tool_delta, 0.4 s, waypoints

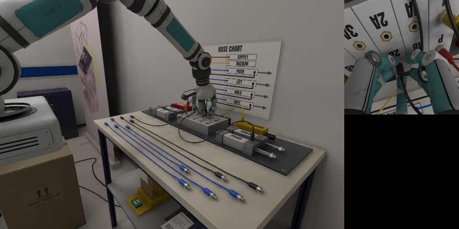R 161 250 835, 19 94 28, 50 -34 80, 27, tips 0 -21 146, 23 -8 147, 13 18 146, -13 18 146, -21 -7 147. Base. Camera 324, 0 30 95, 100 1 0

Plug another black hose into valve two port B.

R500513461500500501502t500496502i499501500m500500500r499501501l499500500 B500500500
